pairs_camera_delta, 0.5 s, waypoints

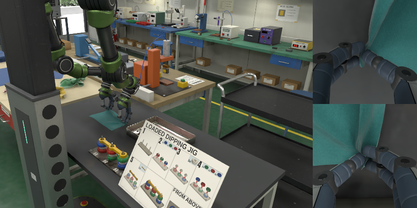R -189 97 1716, -1 91 42, 67 -30 68, 0, tips 0 -8 146, 12 6 147, -12 6 147. L -311 25 1855, 8 86 51, -61 45 -65, 0, tips 0 4 144, 12 -8 147, -12 -13 145. Base. Camera 814, 2 -91 -41

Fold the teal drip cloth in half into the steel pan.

R: position x=+0 y=-12 z=-5 thumb thumb_x=+0 thumb_y=+12 thumb_z=-5 index index_x=+0 index_y=-8 index_z=-3 middle middle_x=+0 middle_y=-9 middle_z=-4 | L: position x=-1 y=-8 z=-2 thumb thumb_x=+0 thumb_y=-4 thumb_z=-2 index index_x=+0 index_y=+7 index_z=-3 middle middle_x=+0 middle_y=+1 middle_z=-1 | base forward=+0 left=+0 turn_left=+0.0
